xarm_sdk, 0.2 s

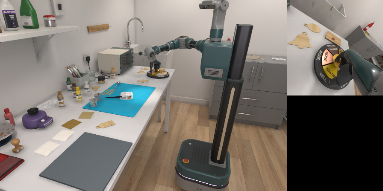R 533 -291 45, 0 -1 -100, -20 -98 1, 46, tips 15 3 125, 15 85 126, 6 43 74, -10 40 66, -21 39 60. Base. Camera 36 1285 554, 32 -85 -41, -93 -36 1
arm.set_servo_cartesian([533.5, -290.7, 45.3, 179.3, -0.1, -11.3])
arm.set_gripper_position(410)
arm.move_thumb(15.0, 2.8, 124.7)
arm.move_index(15.0, 84.9, 126.0)
arm.move_middle(5.9, 43.3, 74.1)
arm.move_ring(-9.6, 39.8, 65.7)
arm.move_little(-21.4, 39.2, 59.7)
base.move(0.0, 0.0, 0.0)

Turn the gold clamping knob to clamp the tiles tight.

arm.set_servo_cartesian([525.4, -308.1, 42.4, 179.8, -0.2, -11.3])
arm.set_gripper_position(419)
arm.move_thumb(15.0, 2.3, 124.6)
arm.move_index(17.0, 87.9, 126.0)
arm.move_middle(5.8, 43.4, 74.0)
arm.move_ring(-9.7, 40.2, 64.9)
arm.move_little(-21.1, 39.2, 58.9)
base.move(0.1, 0.0, 0.0)
